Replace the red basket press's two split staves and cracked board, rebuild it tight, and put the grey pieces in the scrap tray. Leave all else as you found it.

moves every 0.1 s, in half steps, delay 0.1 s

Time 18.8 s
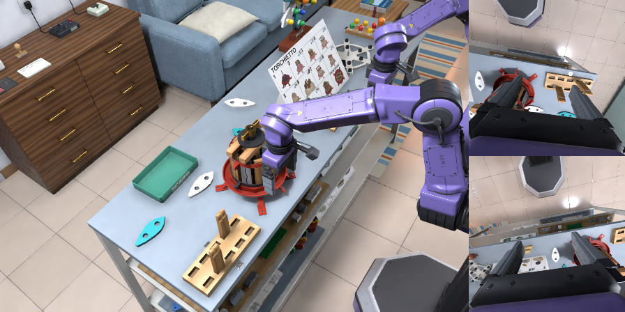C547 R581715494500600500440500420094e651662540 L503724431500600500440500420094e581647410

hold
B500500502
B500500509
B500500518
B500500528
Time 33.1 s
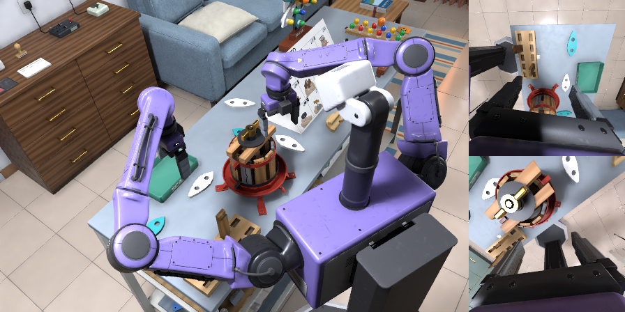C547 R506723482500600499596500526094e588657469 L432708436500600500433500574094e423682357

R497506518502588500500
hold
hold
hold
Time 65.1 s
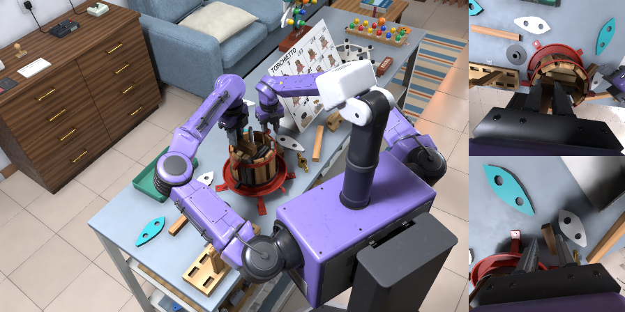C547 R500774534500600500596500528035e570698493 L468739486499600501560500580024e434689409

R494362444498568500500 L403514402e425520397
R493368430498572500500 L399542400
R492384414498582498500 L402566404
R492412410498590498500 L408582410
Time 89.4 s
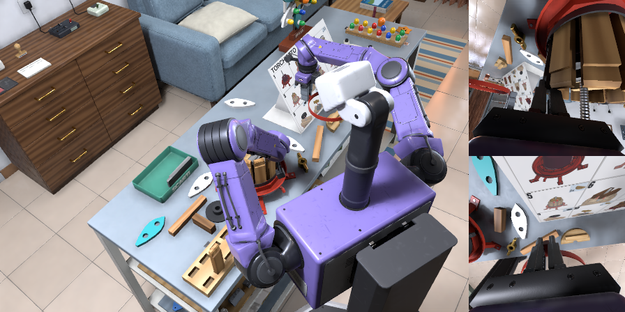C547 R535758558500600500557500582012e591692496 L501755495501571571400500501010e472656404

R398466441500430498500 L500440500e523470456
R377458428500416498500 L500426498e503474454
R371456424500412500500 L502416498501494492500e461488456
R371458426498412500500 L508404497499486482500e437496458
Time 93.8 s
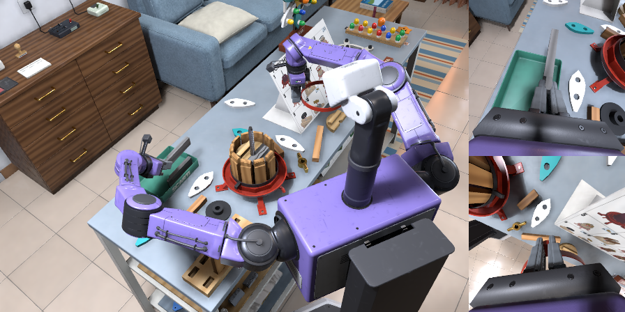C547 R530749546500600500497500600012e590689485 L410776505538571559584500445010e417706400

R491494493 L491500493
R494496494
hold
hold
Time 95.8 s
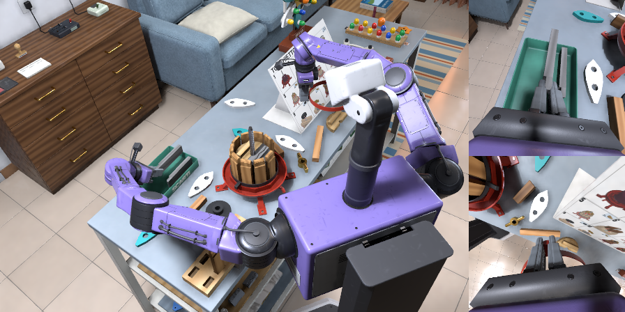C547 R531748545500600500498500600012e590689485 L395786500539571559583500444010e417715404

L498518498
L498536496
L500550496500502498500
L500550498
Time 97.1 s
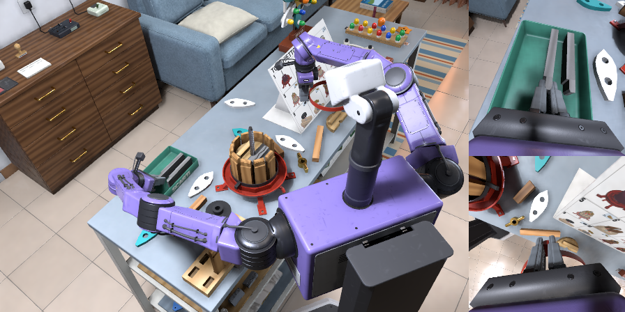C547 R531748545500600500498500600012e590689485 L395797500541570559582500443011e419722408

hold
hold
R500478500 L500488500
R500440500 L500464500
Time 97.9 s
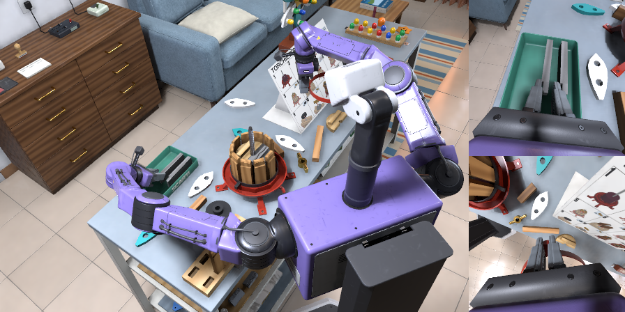C547 R531738545500600500498500600012e588686483 L396786499539572557577508437022e417714403

L566454468520578567500
R500500500 L583468456521590573500
L595476450521594573500
L603482445519598571500
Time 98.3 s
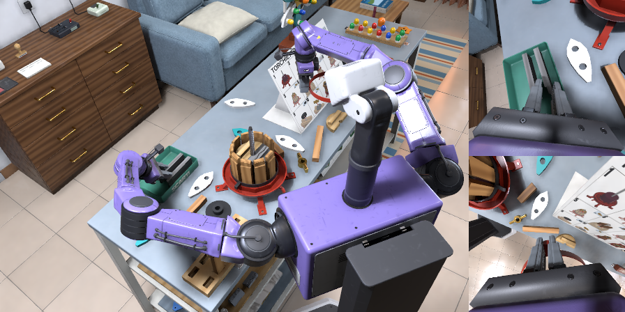C547 R531738545500600500498500600012e588686483 L408780493533581549530540414022e414706391

L607488445516602567500e495486448
L609492445512604563500
L610496443510606561500
L612496443510606557500
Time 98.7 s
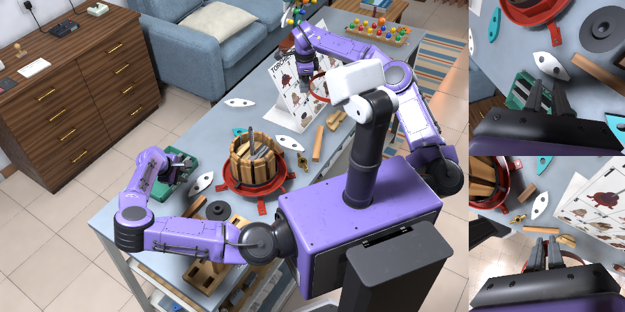C547 R531738545500600500498500600012e588686483 L426778484527588539461547420022e414703382

L593496450507590546500
L558498468504556528500
hold
hold
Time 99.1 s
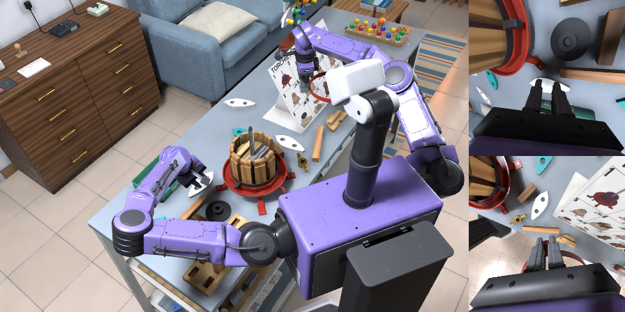C547 R531738545500600500498500600012e588686483 L438777477522592533426537444022e414702380

L500502498498502500500
hold
hold
hold
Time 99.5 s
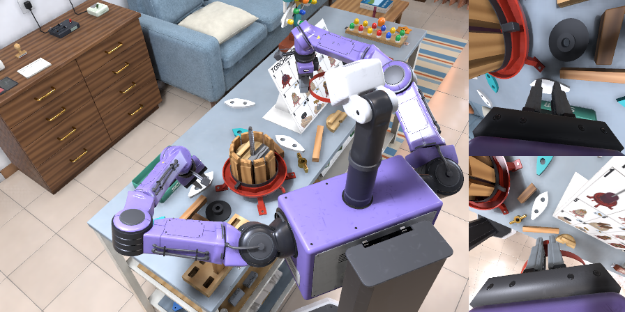C547 R531738545500600500498500600012e588686483 L438778477522592532425536445022e414702381

hold
B500500503
B500500512
B500500526
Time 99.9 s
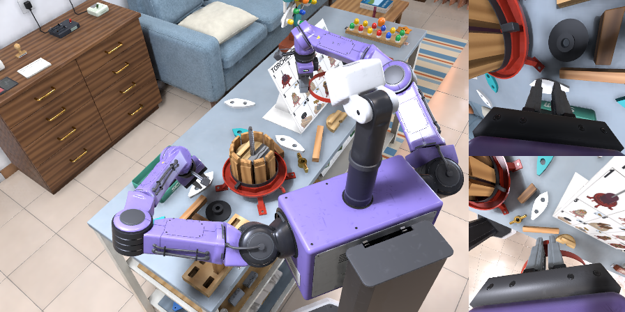C547 R530738545500600500498500600012e588686483 L438778477522592532425536445022e414702380

B500500541
R496496496 L496500496 B500500553
R494496496 B500500563
L498500496 B500500571
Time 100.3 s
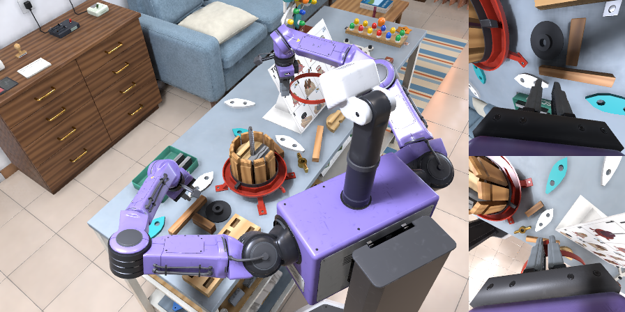C547 R506738540500600500483500599012e572686488 L425778459517592534434536434022e416702360

B500500576
B500500578
B500500577
L502498498 B500500574
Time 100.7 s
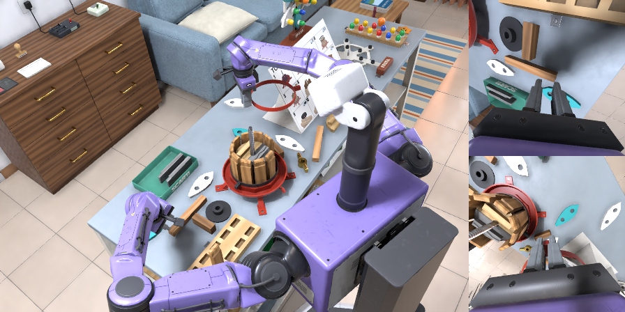C547 R476738529500600500464500593012e553686490 L412778433510592537448536423022e421702338

B500500569
B500500561
B500500550
B500500537
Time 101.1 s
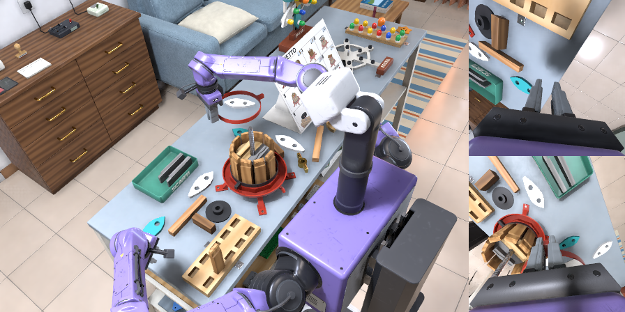C547 R447738510500600500446500584012e528686488 L404778403502592538465537414022e435702309

R504498502 L500500504 B500500524
R504500504500500500500 B500500511
R506500504 L500500506
L502498504
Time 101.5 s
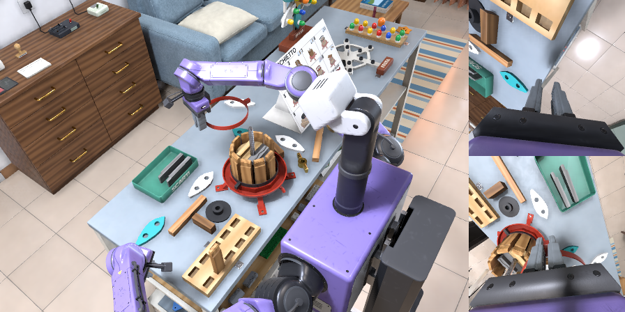C547 R441738506500600500442500581012e523686487 L403778397500592538469537412022e438702304

R504498502
hold
hold
hold
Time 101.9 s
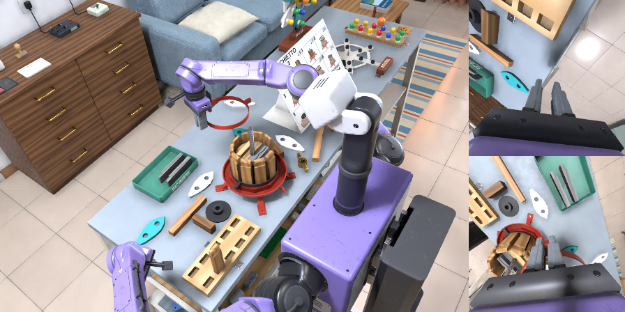C547 R442738506500600500442500581012e524686487 L404778398500592538469536412022e438702304

hold
L534482506493532512506
L569464510486566525500
L595450512480592533500
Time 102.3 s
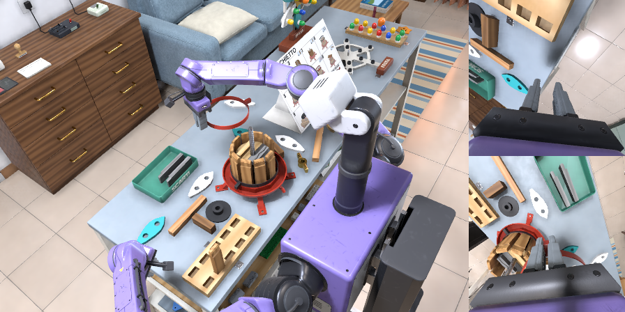C547 R442738506500600500442500581012e524686487 L408775398500594535455532417028e439701304

L603446513478600533500
L603446513478604530500e497466522
R500498500 L603448513478606526500e496462528
L603450511477606522500e494460536
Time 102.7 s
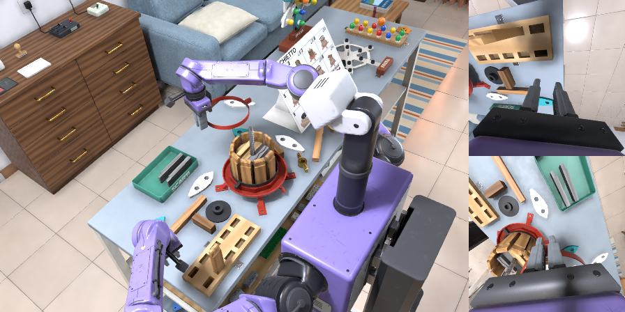C547 R442738506500600500442500581012e524686487 L423768401500597525415513449028e439696306

L601450511477608520500e495454544
L601452511477608516500e495450552
L599458512477608514500e496452558
L593468512477608510500e492458565
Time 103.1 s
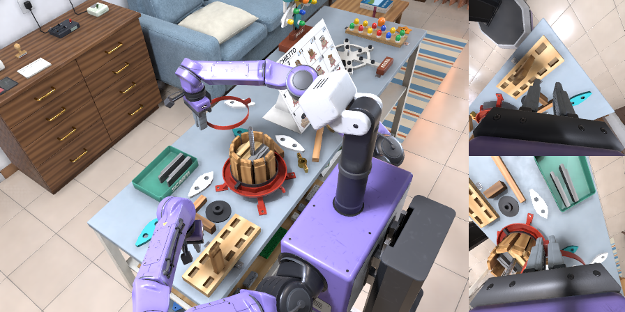C547 R442738506500600500442500581012e524686487 L442758403500599510401498515028e438687315

L581480509478602505500
L555490506484574501500
hold
hold
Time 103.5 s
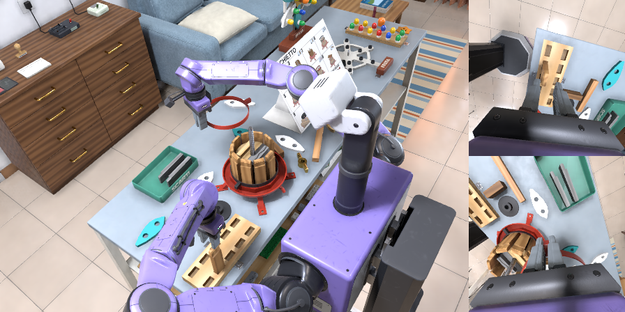C547 R442738506500600500442500581012e524686487 L452756404499600500419500559028e437683324

hold
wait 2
L502500500
hold
hold
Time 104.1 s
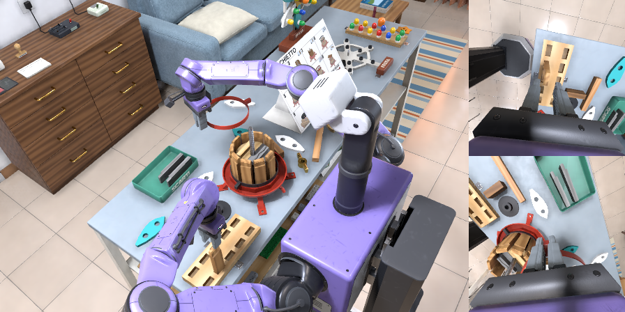C547 R442738506500600500442500581012e524686487 L453756404500600500420500559028e437683324

hold
L500530498
L500558498
L500574498
L502568498
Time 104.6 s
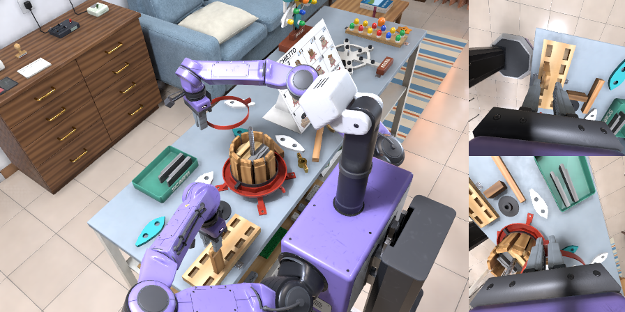C547 R442738506500600500442500581012e524686487 L452763404500600500419500559028e435685325

L502544500
Le492516503
hold
hold
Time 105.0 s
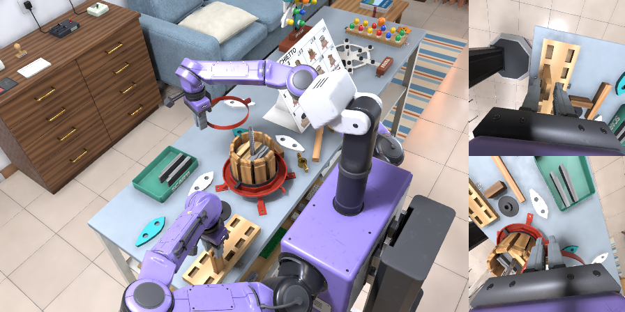C547 R442738506500600500442500581012e524686487 L453769404500600500420500559028e434687327

hold
L500500498
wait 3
L500500500500500500472
hold
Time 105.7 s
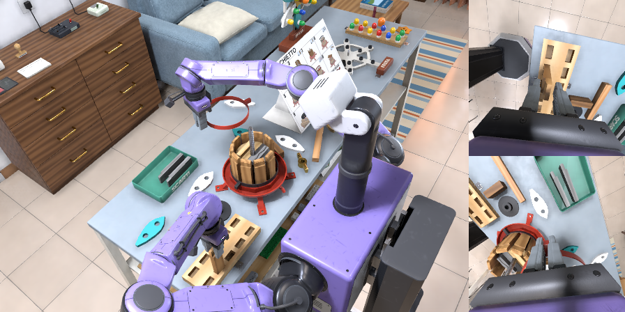C547 R442738506500600500442500581012e524686487 L453769404500600500420500559028e434688326

hold
hold
R510498501 L500496500
R547498513 L500476500
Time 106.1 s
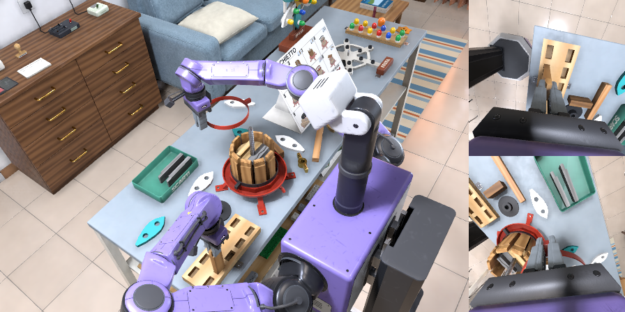C547 R442738506500600500442500581012e524686487 L453769404500600500420500559010e434688326

R590498524 L500450502
R626496534 L505418510500494500500
R634496533 L510396523500484500500
R600498522 L515390547500466500500e530436532
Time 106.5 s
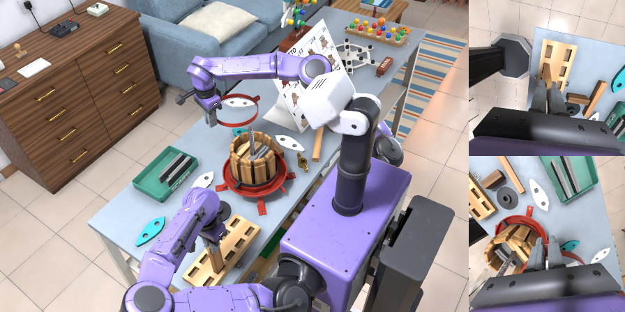C547 R456738510499600500442499581012e542680498 L452760405500600500419500558010e437682325

L517396571500448500500e534426562
R514500501 L520408597500432500500e540420592
L521422609500424500500e549424603
L520448585502442500500
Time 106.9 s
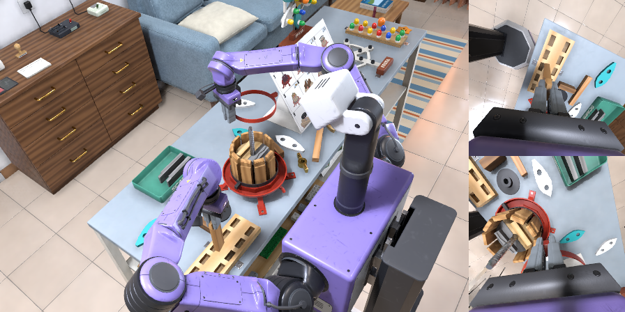C547 R465738512500600500442500581012e548679500 L455743417500600499405500530010e443669339

L515474547502468500500
hold
hold
L496500496
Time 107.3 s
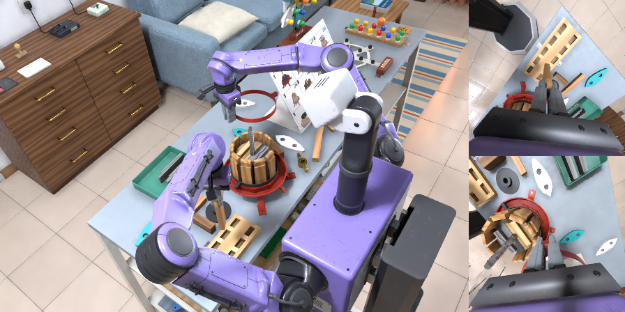C547 R465738513500600500442500581012e548679500 L458738426500600500401500511010e446666344

hold
B500500496
B500500485
R502498500 B500500469
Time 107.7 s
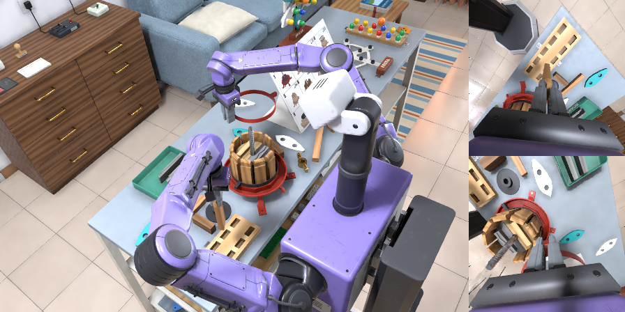C547 R466738513500600500442500582012e550679500 L458738426500600500401500512010e445666345

R504498502 B500500452
B500500439
L504498504 B500500431
R506498502 B500500428
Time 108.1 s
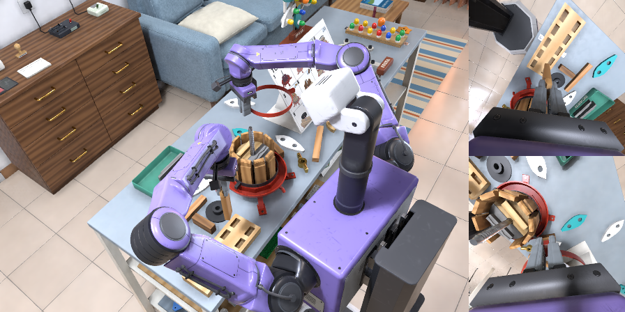C547 R486738524500600500455500589012e569679498 L465738439500600500403500526010e441666363

B500500428
B500500433
L500500498 B500500443
L500500498 B500500456
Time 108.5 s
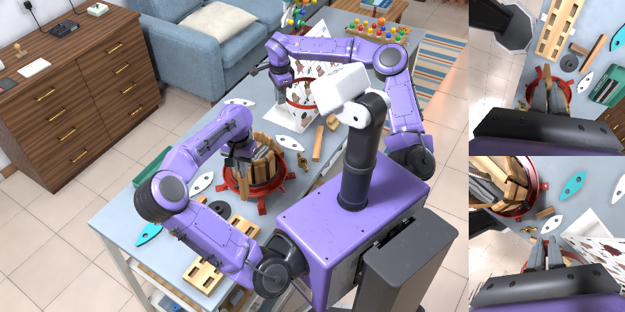C547 R516738534499600500474500596012e592679492 L478738455500600500411500545010e439666384

R496498498 B500500471
B500500487
R494498496 L496500496
hold
